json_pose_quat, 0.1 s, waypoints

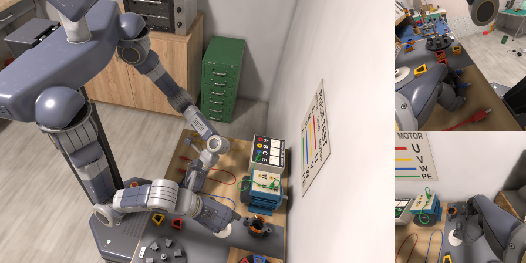R 507 -221 1008, 20 54 -82, 94 -34 0, 9, tips 17 30 106, 18 64 108, 6 44 74, -10 41 66, -21 39 60. L 322 -77 816, -50 3 -87, 5 100 0, 0, tips 18 -36 105, 19 -58 107, 6 -43 73, -10 -40 65, -21 -39 59. Base. Camera 498 -592 1743, -14 66 -74, 97 23 1
{"right": {"position": [0.507, -0.221, 1.008], "rotation": [0.172, -0.781, -0.547, -0.248], "gripper": 0.009, "thumb": [0.017, 0.030, 0.106], "index": [0.018, 0.064, 0.108], "middle": [0.006, 0.044, 0.074], "ring": [-0.010, 0.041, 0.066], "little": [-0.021, 0.039, 0.060]}, "left": {"position": [0.322, -0.077, 0.816], "rotation": [0.258, -0.023, -0.966, -0.008], "gripper": 0.000, "thumb": [0.018, -0.036, 0.105], "index": [0.019, -0.058, 0.107], "middle": [0.006, -0.043, 0.073], "ring": [-0.010, -0.040, 0.065], "little": [-0.021, -0.039, 0.059]}, "base": [0.000, 0.000, 0.000]}

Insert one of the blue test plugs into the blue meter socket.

{"right": {"position": [0.508, -0.221, 1.009], "gripper": 0.010, "thumb": [0.017, 0.030, 0.105], "middle": [0.006, 0.044, 0.073], "ring": [-0.010, 0.041, 0.065], "little": [-0.021, 0.039, 0.059]}, "left": {"position": [0.322, -0.077, 0.819], "rotation": [0.259, -0.021, -0.966, -0.005], "thumb": [0.020, -0.053, 0.095], "index": [0.022, -0.040, 0.096], "middle": [0.006, -0.043, 0.070], "ring": [-0.010, -0.040, 0.060], "little": [-0.020, -0.039, 0.056]}}
